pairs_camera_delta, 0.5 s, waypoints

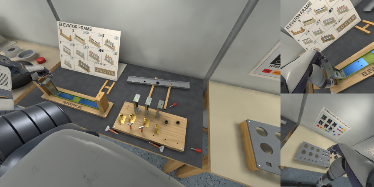R 580 130 80, 0 62 79, 56 -65 51, 96, tips 15 -12 123, 21 106 124, 4 106 125, -13 107 122, -28 104 102. L -577 -80 755, 0 62 79, -32 74 -59, 38, tips 15 -10 124, 15 -83 125, 6 -44 74, -10 -41 65, -21 -39 59. Base. Camera 699, 0 -62 -79

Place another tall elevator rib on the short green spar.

R: position x=+0 y=+1 z=+0 | L: position x=+166 y=-3 z=-70 rotation rx=-0.1 ry=+0.1 rz=+0.0 grip=+1 thumb thumb_x=+0 thumb_y=+1 thumb_z=+0 index index_x=+0 index_y=-1 index_z=+0 middle middle_x=+0 middle_y=+0 middle_z=+0 ring ring_x=+0 ring_y=+1 ring_z=+1 little little_x=+0 little_y=+0 little_z=+1 | base forward=+0 left=+0 turn_left=+0.0
